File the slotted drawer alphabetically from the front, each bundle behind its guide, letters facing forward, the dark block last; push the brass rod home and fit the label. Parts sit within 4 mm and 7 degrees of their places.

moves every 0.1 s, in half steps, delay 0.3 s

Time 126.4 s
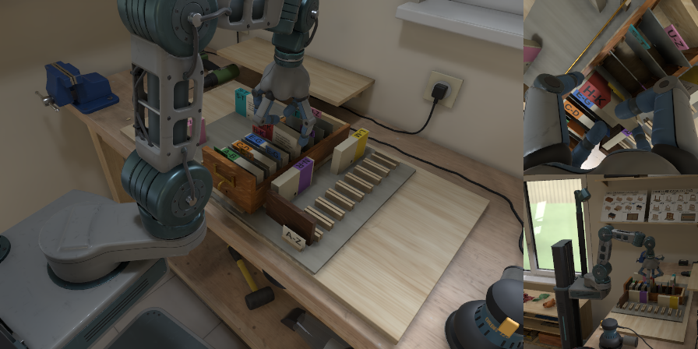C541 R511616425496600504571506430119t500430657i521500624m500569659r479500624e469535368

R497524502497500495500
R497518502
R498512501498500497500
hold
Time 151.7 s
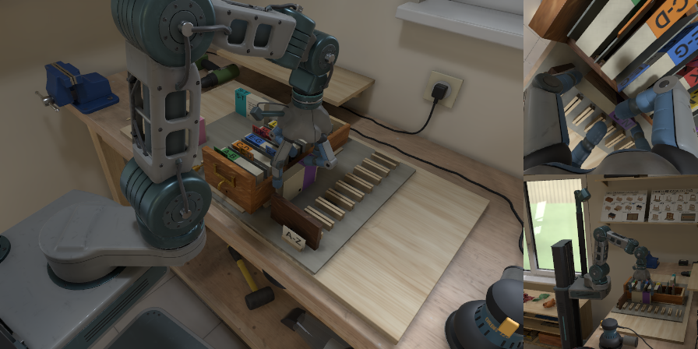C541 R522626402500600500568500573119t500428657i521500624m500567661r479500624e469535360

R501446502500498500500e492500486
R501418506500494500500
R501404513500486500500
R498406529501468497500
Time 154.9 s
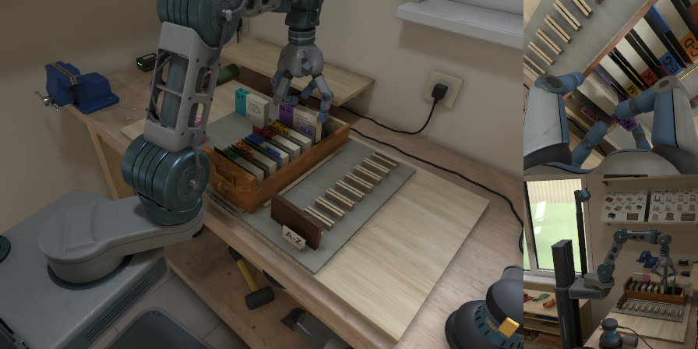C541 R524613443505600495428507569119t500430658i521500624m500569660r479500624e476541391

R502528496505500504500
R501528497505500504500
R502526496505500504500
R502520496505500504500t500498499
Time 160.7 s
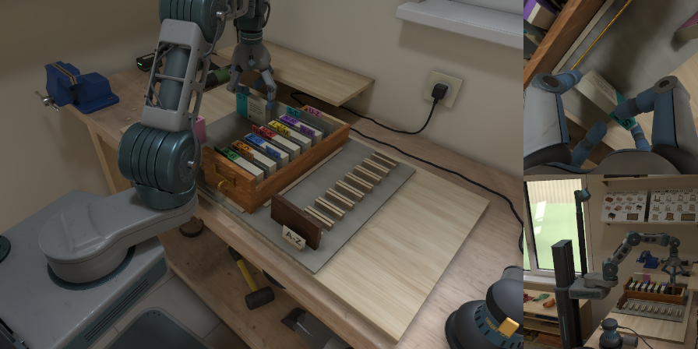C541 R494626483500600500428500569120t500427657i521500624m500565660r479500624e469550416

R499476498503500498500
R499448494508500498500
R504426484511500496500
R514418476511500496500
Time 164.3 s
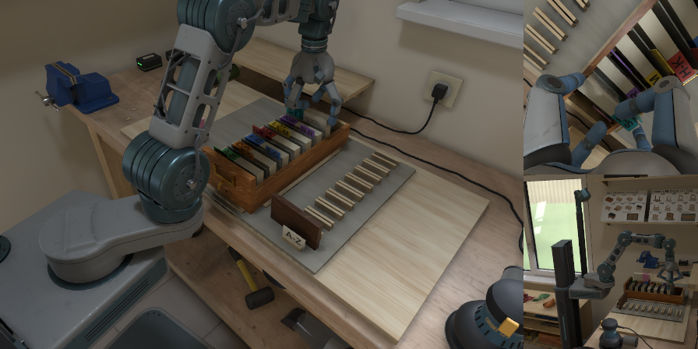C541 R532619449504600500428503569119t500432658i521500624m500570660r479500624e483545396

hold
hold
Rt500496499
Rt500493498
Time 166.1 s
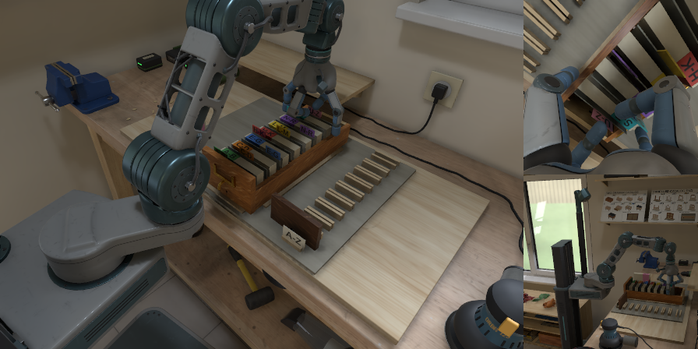C541 R532623449500600500428500569142t500419658i521500624m500581658r479500624e484546395

R446466495500528500500
R441472495500532500500
R435482496500536500500
R425492495499540503500
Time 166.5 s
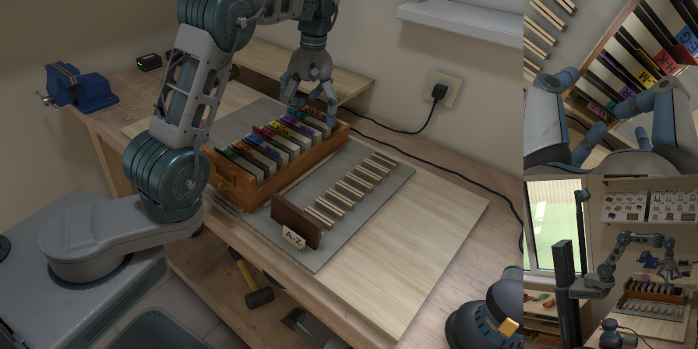C541 R526614448500600500437500578142t500419658i521500624m500581658r479500624e479542393

R410496492499548503500e459480469
R400500491498556501500
R394504490500560500500
R394510493501558502500
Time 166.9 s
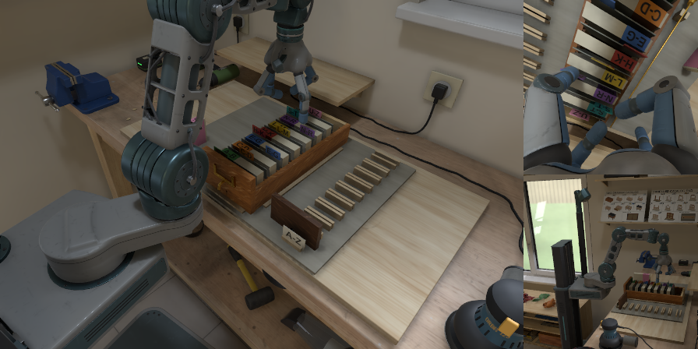C541 R511611447500600500462500592142t500419658i521500624m500581658r479500624e469537387

R394514493499558503500
R394518493499558503500
R393518491498560501500
R393518491498560501500
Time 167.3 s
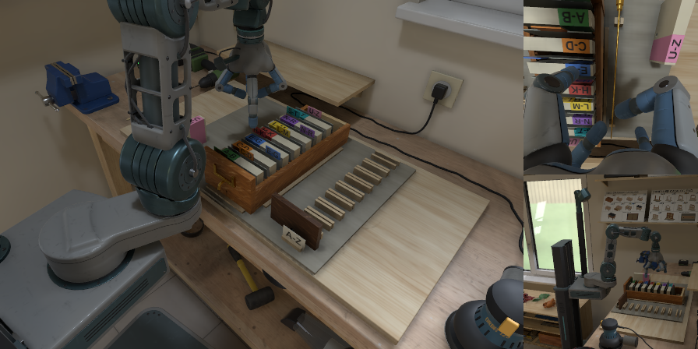C541 R489612445501600501504499600142t500419658i521500624m500581658r479500624e458534379

R395518492499558503500
R401518493501554502500
R423516494501542502500
R446514495499530503500
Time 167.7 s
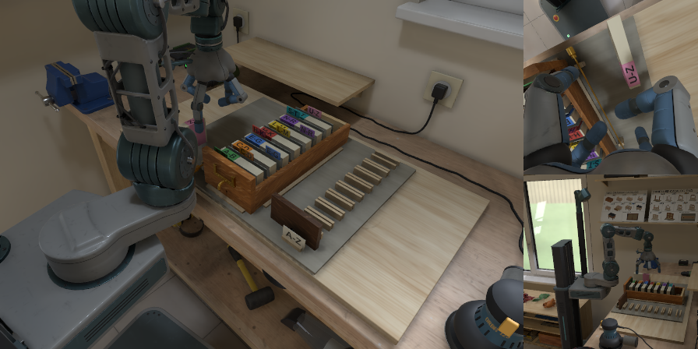C541 R466616443501600500547500588142t500419658i521500624m500581658r479500624e451534374

R474510499499516503500
R491504501
R500500500
hold
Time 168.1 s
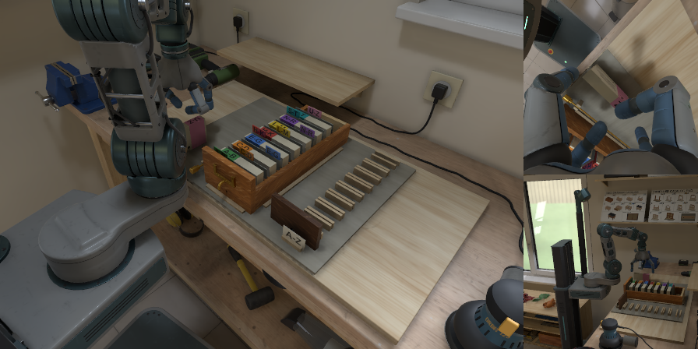C541 R451620442500600500570500572142t500419658i521500624m500581658r479500624e447535373

hold
hold
R501512502
R501524502
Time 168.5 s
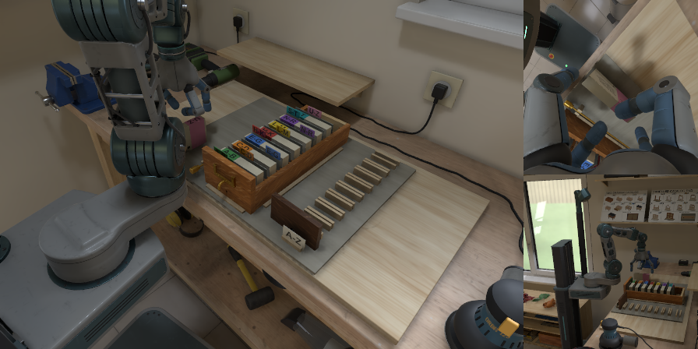C541 R450620442500600500570500571142t500419658i521500624m500581658r479500624e447535373

R500528500
R499524498
R500514500
hold
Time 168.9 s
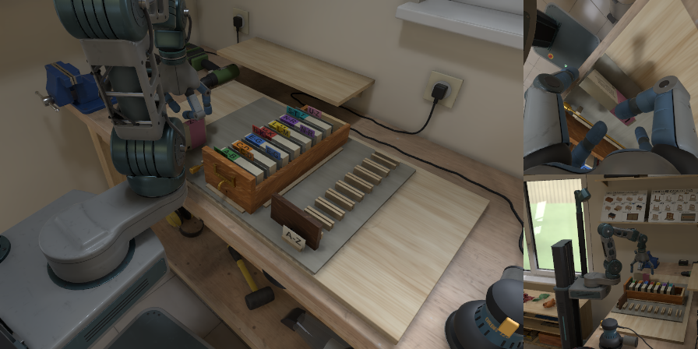C541 R450624442500600500570500571142t500419658i521500624m500581658r479500624e448534374

hold
hold
Rt500510500m500485502
Rm500484503
Rm500484502
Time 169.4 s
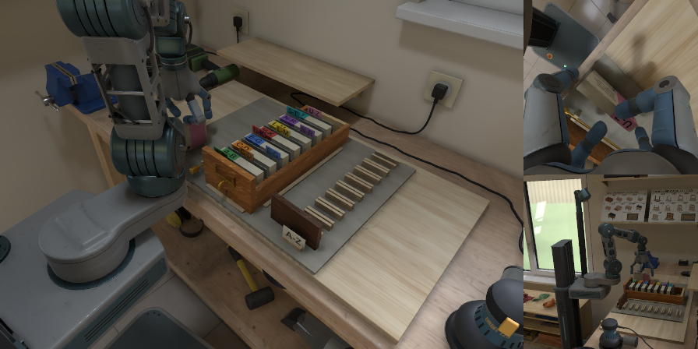C541 R450626442500600500570500571142t500419658i521500624m500581658r479500624e448534375

Rm500484501
Rt500503499m500484501
Rt500505499m500484500
Rt500509499m500484500
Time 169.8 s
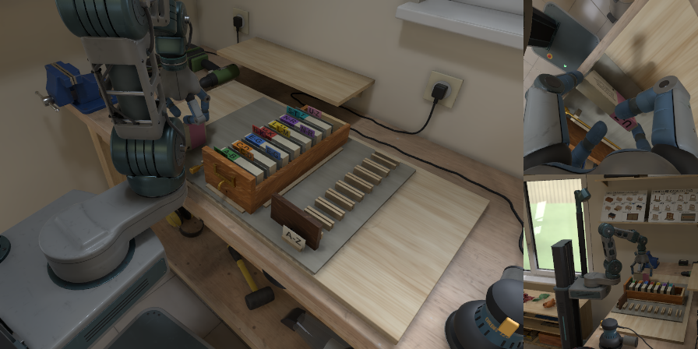C541 R451626442500600500570500571121t500427658i521500624m500568660r479500624e448534375

Rt500513500m500484500
Rt500517501m500484500
Rt500520502
hold
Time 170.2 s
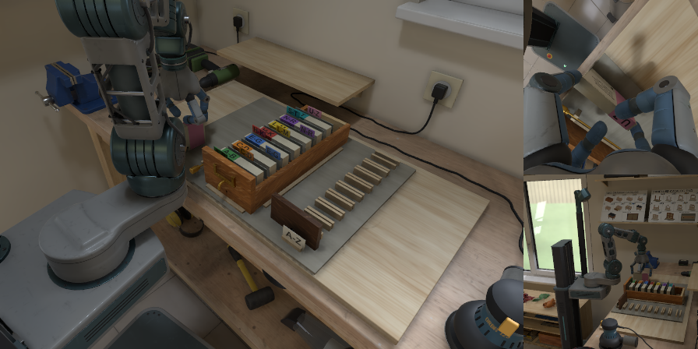C541 R450626442500600500570500571120t500426656i521500624m500565660r479500624e448534375

hold
R500476500
R501450502
R507438500499496498500
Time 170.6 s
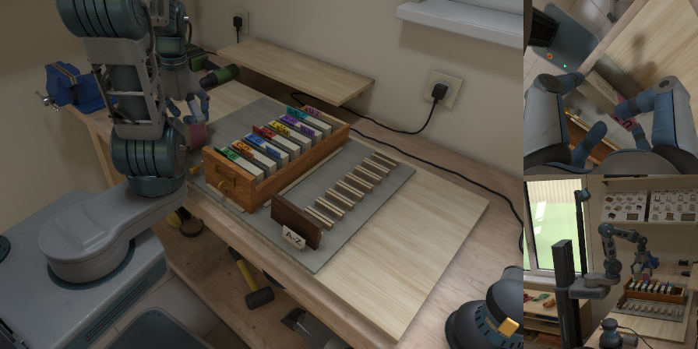C541 R450626442500600500570500571119t500431658i521500624m500569660r479500624e448534375

R520438502499490498500
R546448508498476501500
R573458513498462501500
R591462517498454501500
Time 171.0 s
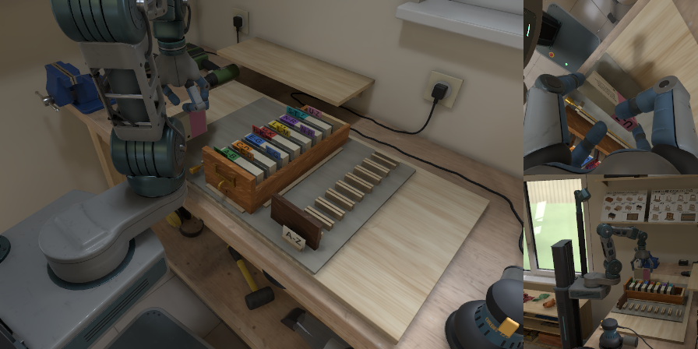C541 R452614442500600500568500574119t500432658i521500624m500570660r479500624e448535372

R598462517498450501500
R601462515502448499500
R598464512505450497500
R588464509508454493500
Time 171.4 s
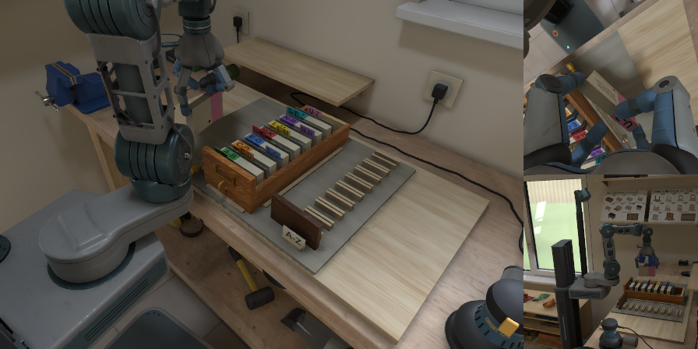C541 R470605446499600499541502591119t500432658i521500624m500570660r479500624e452534377

R577466506508458490500
R567478507507462492500
R566492510503464494500
R578498510503458489500
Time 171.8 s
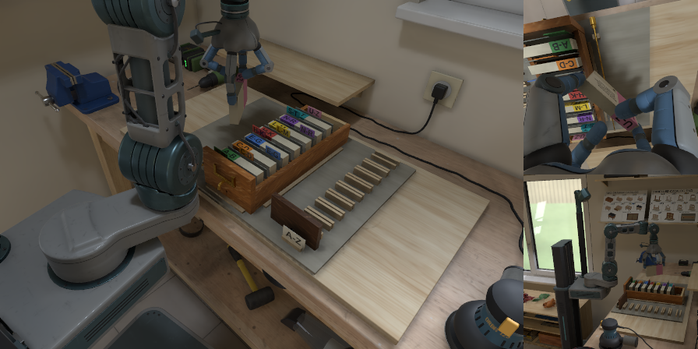C541 R490598448502600503507497600119t500432658i521500624m500570660r479500624e458534380

R592498511505450485500
R598498510506446483500
R600502509505446481500
R597504511504446479500
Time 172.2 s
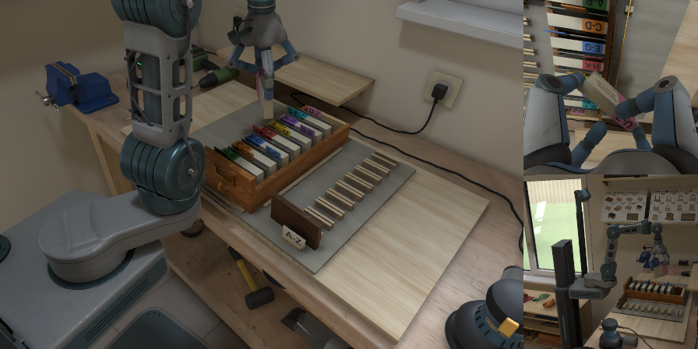C541 R507596450507599507475495597119t500432658i521500624m500570660r479500624e464535384

R592506511503450477500
R572504509503460477500
R550506506504472479500
R526520505498484489500
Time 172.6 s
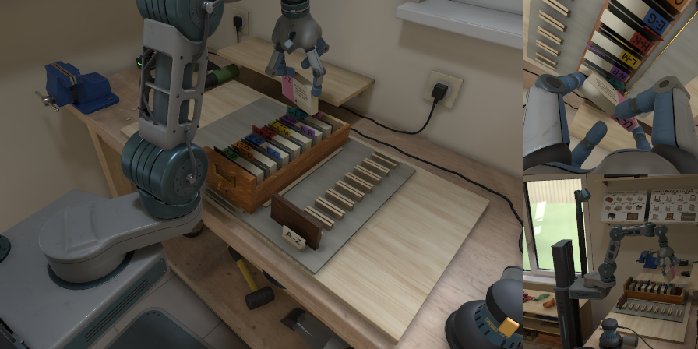C541 R528597452516598514439498579119t500432658i521500624m500570660r479500624e472538387

R514540508493494500500
R509552511490498506500
R505548509491500508500
R502528503493502504500
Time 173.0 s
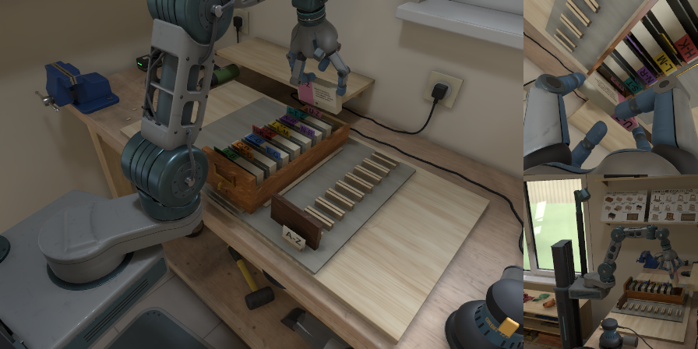C541 R536602453521597516428504570119t500432658i521500624m500570660r479500624e474539390

hold
hold
hold
R502504499
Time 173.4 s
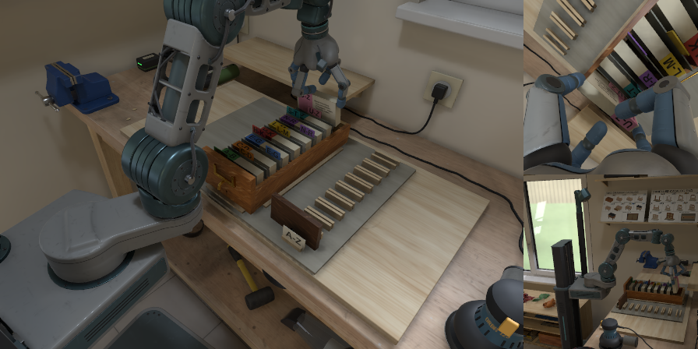C541 R537609454518598510429505570119t500432658i521500624m500570660r479500624e477542394

R502510496500498500500
R501512497
R498512501
R496512505
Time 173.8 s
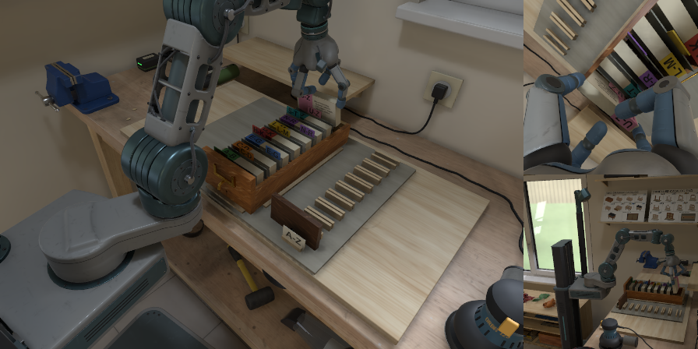C541 R537610454518598510428506569119t500432658i521500624m500570660r479500624e477542394

R496514505
R506518506499500505500
R514522508494500510500
R517526509492500514500
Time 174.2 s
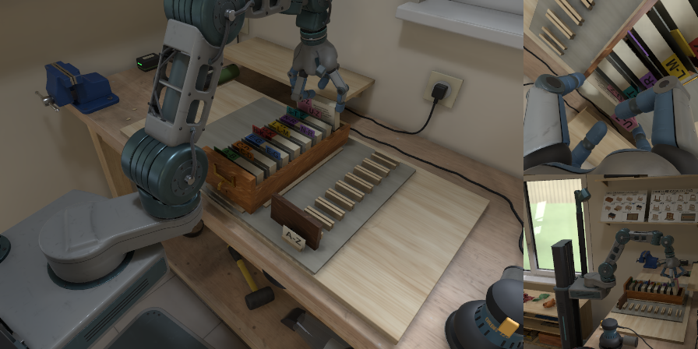C541 R536613455518598510428505569119t500432658i521500624m500570660r479500624e477542394

R512528509492500514500
R507526505492500514500
R505526501494500513500
R503520501494500510500
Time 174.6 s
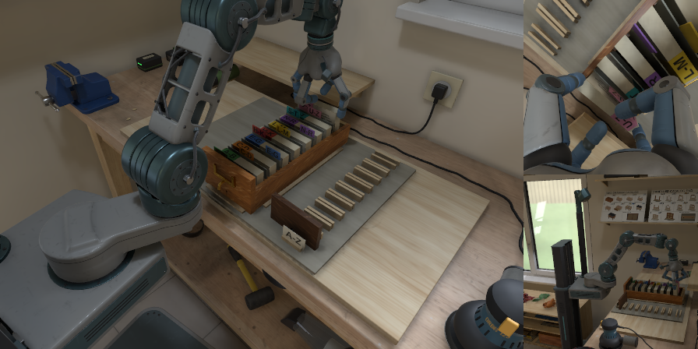C541 R539618456508600505428502569119t500432658i521500624m500570660r479500624e484547401

R502512499495500507500
hold
hold
hold
